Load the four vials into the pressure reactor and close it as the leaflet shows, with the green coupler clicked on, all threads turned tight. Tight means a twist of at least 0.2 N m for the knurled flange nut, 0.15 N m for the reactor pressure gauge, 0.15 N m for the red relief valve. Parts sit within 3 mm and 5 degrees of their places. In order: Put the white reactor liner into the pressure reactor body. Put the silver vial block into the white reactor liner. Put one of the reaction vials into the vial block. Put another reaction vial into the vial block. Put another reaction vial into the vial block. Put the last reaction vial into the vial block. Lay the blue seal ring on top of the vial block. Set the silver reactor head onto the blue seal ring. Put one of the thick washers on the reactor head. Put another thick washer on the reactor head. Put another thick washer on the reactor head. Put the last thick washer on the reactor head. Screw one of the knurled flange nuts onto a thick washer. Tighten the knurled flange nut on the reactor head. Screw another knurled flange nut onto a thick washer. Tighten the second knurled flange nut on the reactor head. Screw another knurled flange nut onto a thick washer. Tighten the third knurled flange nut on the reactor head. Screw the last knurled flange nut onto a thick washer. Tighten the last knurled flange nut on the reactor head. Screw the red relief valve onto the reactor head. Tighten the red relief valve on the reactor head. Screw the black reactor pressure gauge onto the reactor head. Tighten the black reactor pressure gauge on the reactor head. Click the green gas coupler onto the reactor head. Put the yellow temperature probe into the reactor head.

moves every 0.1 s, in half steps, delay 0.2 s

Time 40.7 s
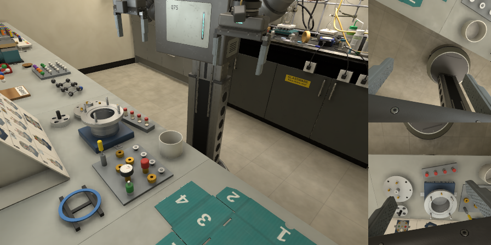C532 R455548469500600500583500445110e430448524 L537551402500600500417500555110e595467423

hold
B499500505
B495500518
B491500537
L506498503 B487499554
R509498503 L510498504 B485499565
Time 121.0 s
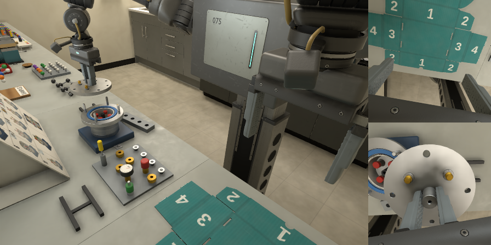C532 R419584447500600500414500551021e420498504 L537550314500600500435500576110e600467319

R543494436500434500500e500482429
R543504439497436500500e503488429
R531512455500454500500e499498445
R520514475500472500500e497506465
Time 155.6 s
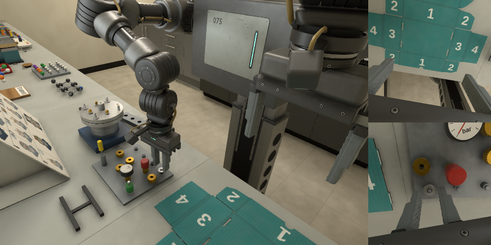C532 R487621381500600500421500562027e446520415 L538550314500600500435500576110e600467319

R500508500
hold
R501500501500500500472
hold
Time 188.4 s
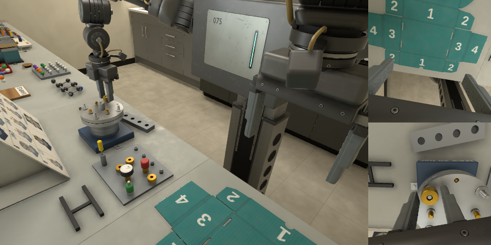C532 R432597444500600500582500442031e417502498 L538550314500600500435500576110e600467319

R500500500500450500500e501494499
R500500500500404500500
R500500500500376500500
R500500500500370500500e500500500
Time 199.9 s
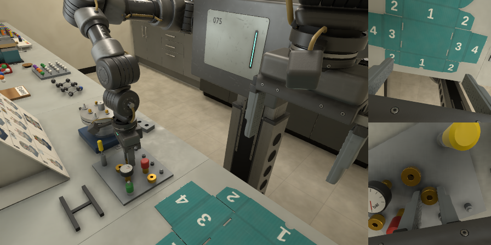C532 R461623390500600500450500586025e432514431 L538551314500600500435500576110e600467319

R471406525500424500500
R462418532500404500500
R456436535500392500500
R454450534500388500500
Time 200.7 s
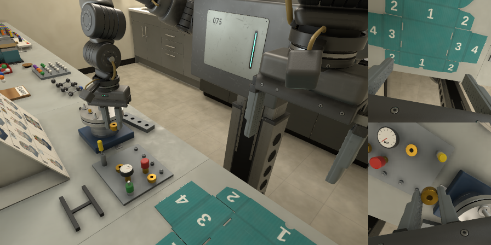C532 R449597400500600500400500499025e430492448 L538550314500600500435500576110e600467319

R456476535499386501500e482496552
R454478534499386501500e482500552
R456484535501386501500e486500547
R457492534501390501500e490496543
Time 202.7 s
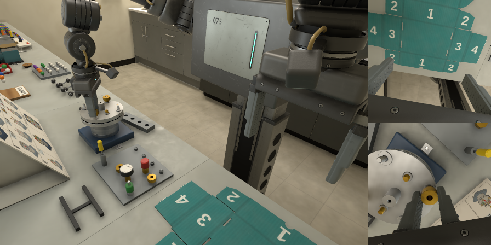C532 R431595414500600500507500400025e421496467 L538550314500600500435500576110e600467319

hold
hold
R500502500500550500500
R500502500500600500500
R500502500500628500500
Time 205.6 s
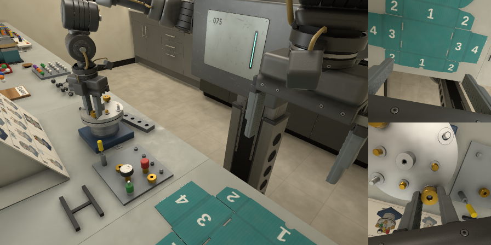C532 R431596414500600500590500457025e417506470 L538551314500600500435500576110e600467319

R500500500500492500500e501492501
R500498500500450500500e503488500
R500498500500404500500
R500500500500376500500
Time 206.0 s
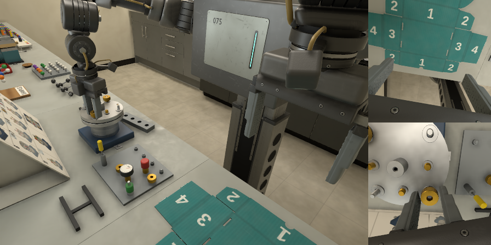C532 R431596414500600500585500448031e417506470 L538551314500600500435500576110e600467319

R500500500500370500500e504486498
R500500500500370500500
R500498500500370500500e506482497
R500500500500370500500
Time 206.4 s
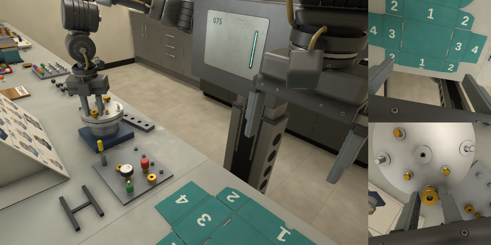C532 R431596414500600500596500528031e418504469 L538550314500600500435500576110e600467319

R500500500500372500500
R500500500500370500500e506484497
R500500500500370500500
R500500500500370500500
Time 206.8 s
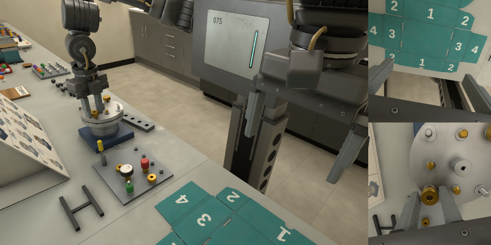C532 R431596414500600500538500592031e419501468 L538550314500600500435500576110e600467319

R501500501500370500500e506486500
R500498500499370499500
R500498500500370500500e508482497
R500500500500370500500
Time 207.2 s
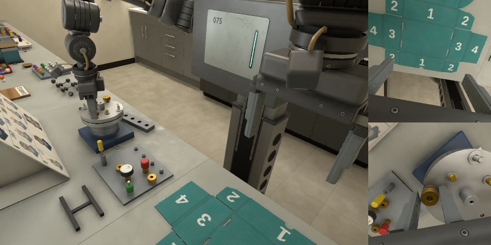C532 R431596414500600500451500587031e420498468 L538551314500600500435500576110e600467319

R500500500500370500500e497502503
R500500500499370499500
R500500500499372499500
R499500501500370500500
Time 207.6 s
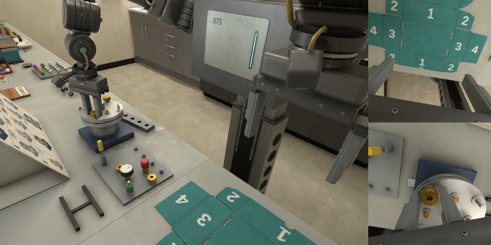C532 R431596414500600500401500516031e420498468 L538550314500600500435500576110e600467319

R501500501499370501500e500502500
R501500499499370501500
R500500500500380500469
R499498501500420500500
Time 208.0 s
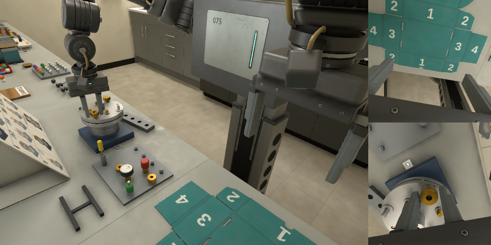C532 R431596414500600500425500433031e420497468 L538551314500600500435500576110e600467319

R500500500500466500500
hold
R500500500500508500500
R500500500500550500500
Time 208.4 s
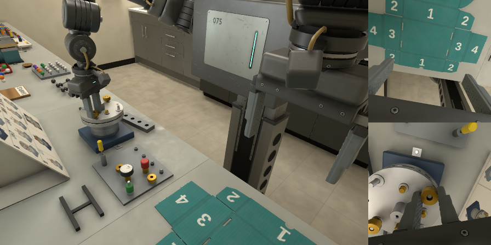C532 R431596414500600500464500407024e421497467 L538550314500600500435500576110e600467319

R500500500500596500500
R500500500500624500500
R500500500500628500500e494512503
R500500500500630500500
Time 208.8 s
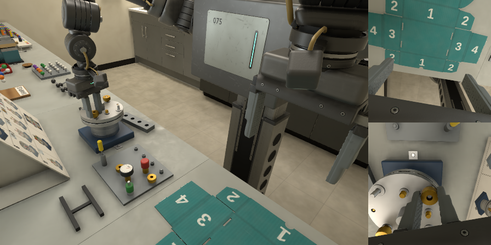C532 R431596414500600500428500431024e420499468 L538550314500600500435500576110e600467319

R500500500500630500500
R500500500500630500500
R500500500500630500500e496510502
R500500500500630500500
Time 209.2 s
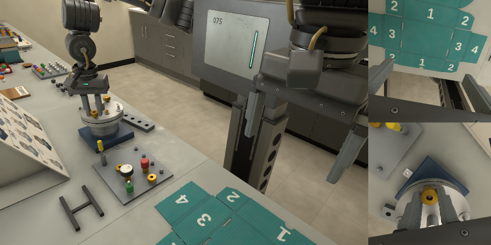C532 R431596414500600500401500512024e418502469 L538550314500600500435500576110e600467319

R500500500500632500500
R500500500500630500500e496510504
R500500500500630500500
R500500500500630500500
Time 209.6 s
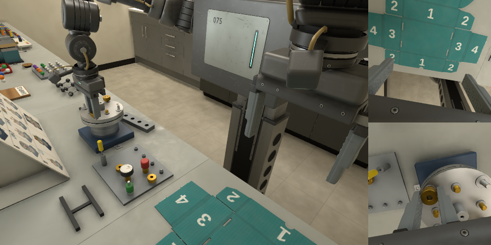C532 R431596414500600500438500579024e418504469 L538550314500600500435500576110e600467319

R500500500500630500500e501496499
R500500500500632500500e503488500
R500500500500628500500
R500500500500630500500
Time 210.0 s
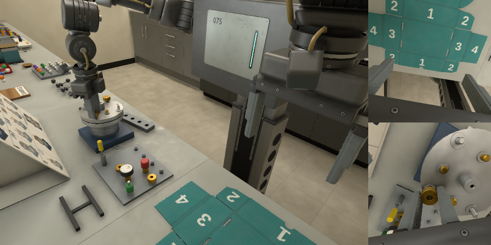C532 R431596414500600500534500594024e418504469 L538550314500600500435500576110e600467319

R500500500500628500500e499504501
R500500500500630500500e504488498
R500500500500630500500
R500500500500630500500e499502501
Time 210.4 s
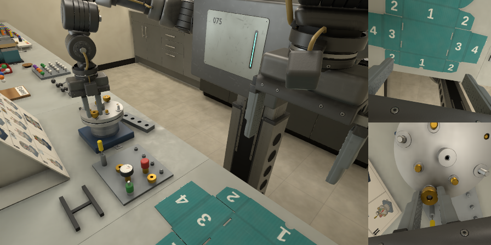C532 R431596414500600500590500543024e417506469 L538551314500600500435500576110e600467319

R500500500500622500500
R500500500500580500500
R500500500500534500500
hold
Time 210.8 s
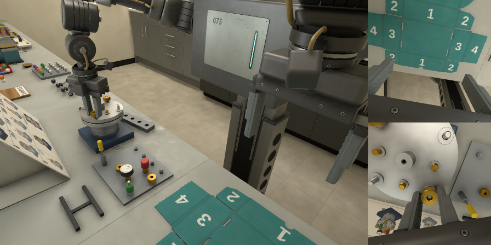C532 R431596414500600500587500450024e417506469 L538550314500600500435500576110e600467319

hold
R500500500500500500510
R500500500500500500507
hold
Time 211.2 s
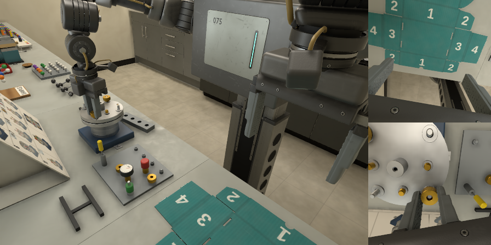C532 R431596414500600500583500444024e417506470 L538550314500600500435500576110e600467319

hold
R501500501500492500500
R501500501500450500500
R500500500500404500500e504486498
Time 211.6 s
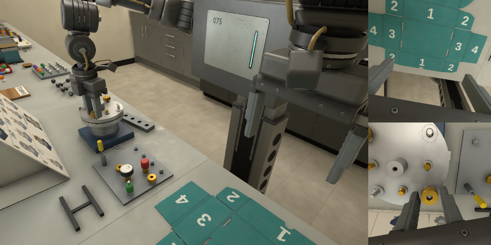C532 R431596414500600500583500444031e417506470 L538551314500600500435500576110e600467319

R500500500500376500500
R500500500500370500500
R500500500500370500500e504486498
R500500500500370500500
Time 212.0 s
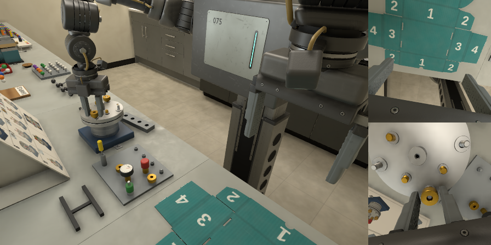C532 R431596414500600500600500506031e418504469 L538551314500600500435500576110e600467319

R500498500500372500500
R500498500500370500500e506484497
R499500501500370500500
R500500500500370500500
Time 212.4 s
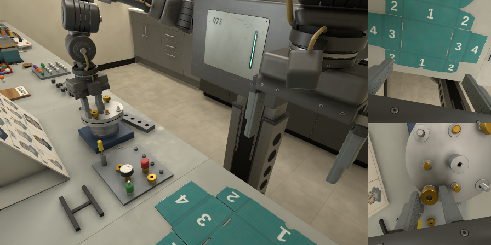C532 R431596414500600500548500588031e419501468 L538550314500600500435500576110e600467319

R500500500500370500500e506486497
R500498500499372499500
R501500501499372499500e508482497
R501500501500372500500
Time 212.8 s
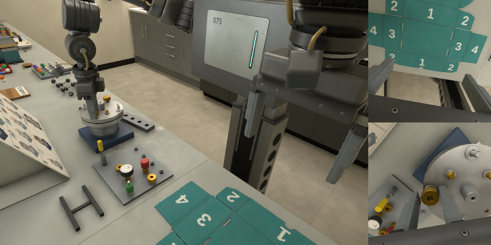C532 R430596414500600500472500596031e420499468 L538551314500600500435500576110e600467319

R500500500499370501500e499502501
R500500500500370500500
R500500500500370500500
R499500501500370500500
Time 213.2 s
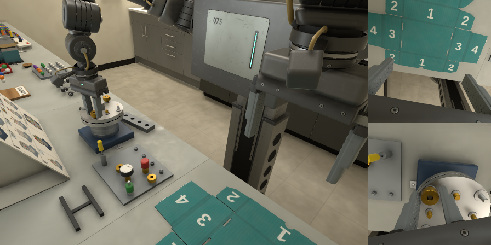C532 R431596414500600500408500538031e421497467 L538550314500600500435500576110e600467319

R500498500499370499500e496506507
R500500500500370500500
R500500500500370500500
R500500500500378500469
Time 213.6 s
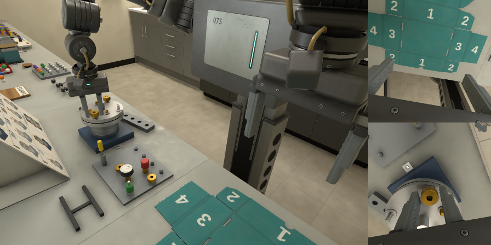C532 R431596414500600500418500442031e420498468 L538551314500600500435500576110e600467319

R500500500500420500500
hold
R500500500500494500500
R500500500500508500500
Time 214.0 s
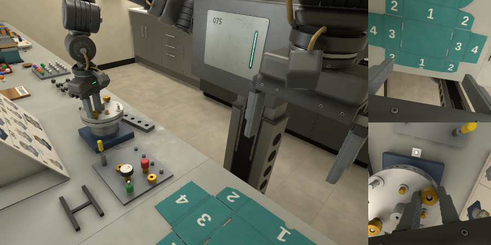C532 R431596414500600500464500407024e421497467 L538550314500600500435500576110e600467319

R500500500500550500500
R500500500500596500500e496506504
R500500500500624500500
R500500500500630500500
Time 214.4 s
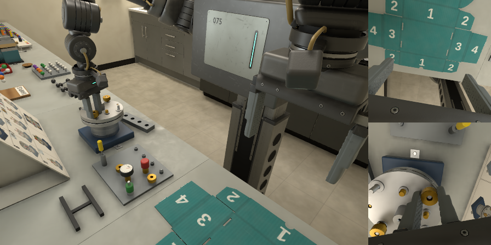C532 R431596414500600500436500423024e420498467 L538550314500600500435500576110e600467319

R500500500500630500500e493512507
R500500500500630500500
R500500500500628500500
R500500500500632500500
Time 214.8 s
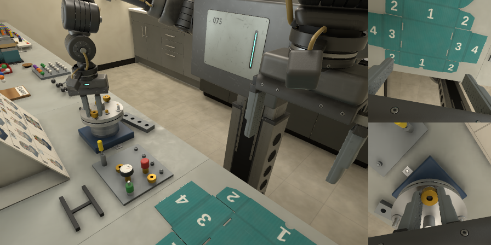C532 R431596414500600500400500501024e419500468 L538550314500600500435500576110e600467319

R500500500500630500500e497510500
R500500500500630500500
R500500500500630500500
R500500500500630500500
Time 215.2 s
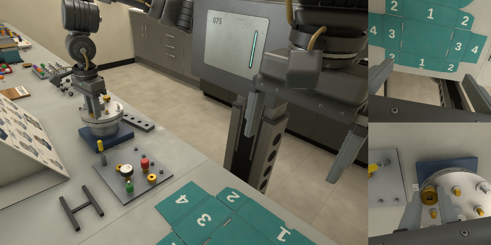C532 R431597414500600500438500579024e418503469 L538550314500600500435500576110e600467319

R500500500500630500500e497510500
R500500500500630500500
R500500500500630500500e501494499
R500500500500630500500e504490496
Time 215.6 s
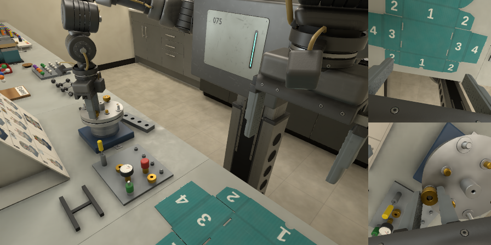C532 R431597414500600500523500597024e417505470 L538550314500600500435500576110e600467319

R500500500500630500500
R500500500500630500500
R500500500500628500500e497506503
R500500500500630500500e503488500
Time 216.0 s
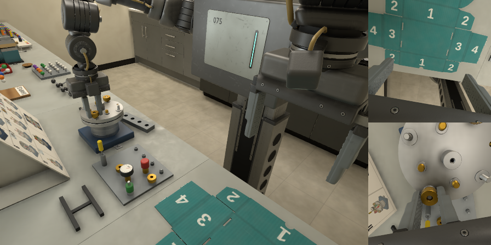C532 R431597414500600500590500543024e417506470 L538551314500600500435500576110e600467319

R500500500500630500500
R500500500499622499510e500498503
R500500500499580499507
R500500500500534500500
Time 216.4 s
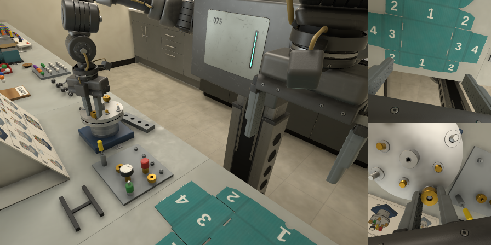C532 R431597414500600500594500467024e418505469 L538550314500600500435500576110e600467319

hold
R500500500500492500500
R500500500500450500500
R500500500500404500500
